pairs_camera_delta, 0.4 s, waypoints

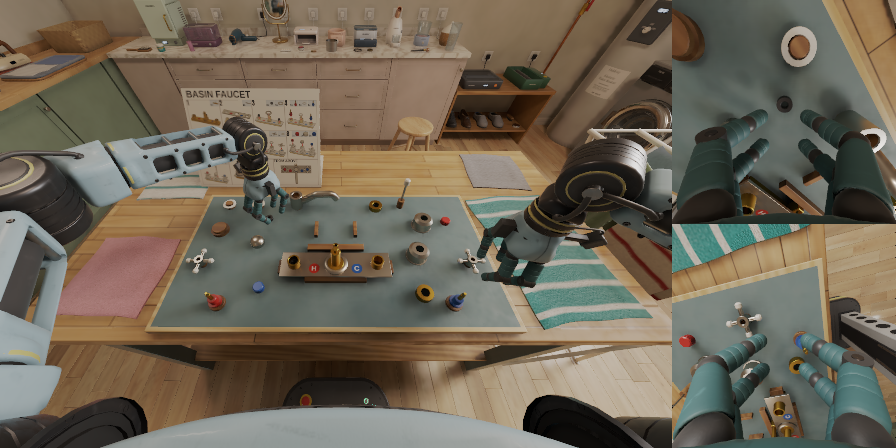R 309 81 435, 0 63 78, -21 76 -61, 34, tips 19 -25 131, 19 25 131, -19 25 131, -19 -25 131. L -184 -35 626, 0 63 78, 63 -60 49, 33, tips 19 25 131, 19 -25 131, -19 -25 131, -19 25 131. Base. Head 0 51. Camera 537, 0 -63 -78

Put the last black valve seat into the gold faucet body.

R: position x=+0 y=+0 z=+0 grip=+1 thumb thumb_x=+0 thumb_y=+0 thumb_z=+0 index index_x=+0 index_y=+0 index_z=+0 middle middle_x=+0 middle_y=+0 middle_z=+0 ring ring_x=+0 ring_y=+0 ring_z=+0 | L: position x=+0 y=+22 z=+28 rotation rx=+0.1 ry=+0.0 rz=+0.0 thumb thumb_x=+0 thumb_y=+0 thumb_z=+0 index index_x=+0 index_y=+0 index_z=+0 middle middle_x=+0 middle_y=+0 middle_z=+0 ring ring_x=+0 ring_y=+0 ring_z=+0 | base forward=+0 left=+0 turn_left=+0.0
